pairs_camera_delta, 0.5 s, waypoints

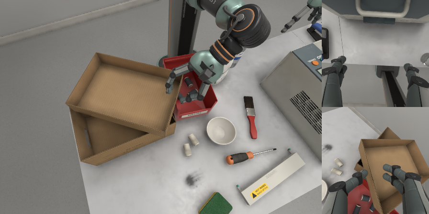R 49 -40 495, -61 57 56, -76 -63 -18, 33, tips 0 -26 145, 12 25 146, -12 24 146. L 585 -351 708, 2 42 91, -92 36 -15, 126, tips 0 75 145, 12 -74 147, -12 -74 147. Camera 662, -2 -42 -91

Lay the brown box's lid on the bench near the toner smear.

R: position x=+1 y=+22 z=+41 rotation rx=-0.4 ry=+0.1 rz=+0.5 grip=+1 thumb thumb_x=+0 thumb_y=+0 thumb_z=+0 index index_x=+0 index_y=+0 index_z=+0 middle middle_x=+0 middle_y=+0 middle_z=+0 | L: position x=+0 y=+0 z=+0
